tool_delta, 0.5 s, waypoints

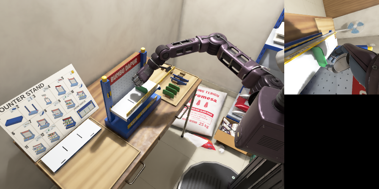R -13 665 730, -47 83 29, -45 6 -89, 14, tips 13 26 104, 18 53 106, 3 53 105, -11 53 102, -23 55 92. Base. Camera 873, 0 72 70, 100 0 0

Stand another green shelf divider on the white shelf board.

R496500496500500500499t500500500i500500500m500499500r500500500l500500500 B500500500
